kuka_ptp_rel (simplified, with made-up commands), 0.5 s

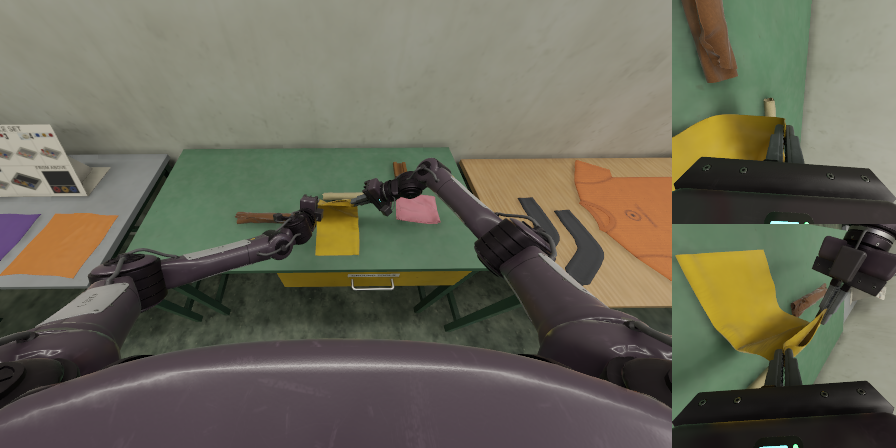R joints 53 21 -54 41 -59 12 103, 643 -70 1012, 20 74 -64, 14 62 77, 2. L joints 44 31 -86 81 19 -37 -23, 645 72 1009, 87 -17 -47, 46 -9 88, 3. Torso joints 944. Base. Head 0 56. Camera 130 0 1642, 55 0 -83, 0 -100 0

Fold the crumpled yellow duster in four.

R: PTP_REL {A1 0.14, A2 -0.21, A3 -0.13, A4 -0.39, A5 0.02, A6 0.10, A7 -0.07}
R: GRIP(0.0)
L: PTP_REL {A1 0.04, A2 -0.06, A3 0.09, A4 -0.22, A5 -0.21, A6 0.14, A7 0.12}
L: GRIP(1.3)
